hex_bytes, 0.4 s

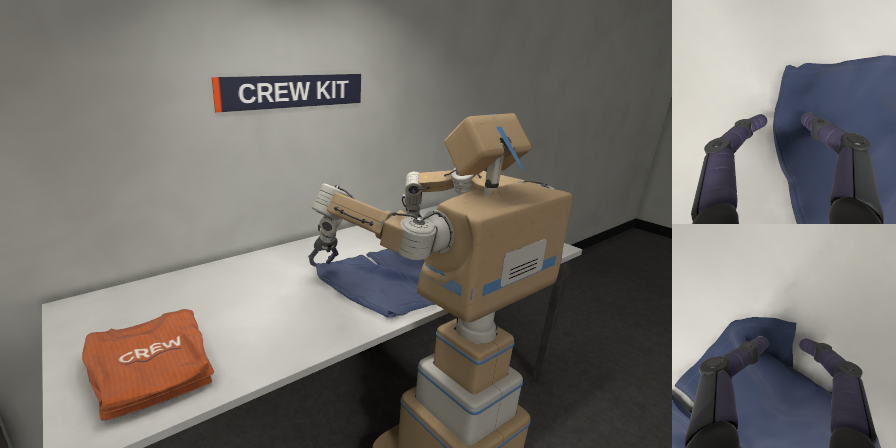R 341 771 1719, 7 96 27, 96 0 -27, 36, tips 0 -27 146, 0 26 147. L -53 770 1497, -16 91 39, 92 0 39, 40, tips 0 29 146, 0 -28 147. Base. Camera 1633, 0 37 93, 100 -1 0

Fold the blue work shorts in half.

7967EA96E7977ED936B5280080080080080080075A7FA95E7DB7DE840AE0800800800800800800800800800
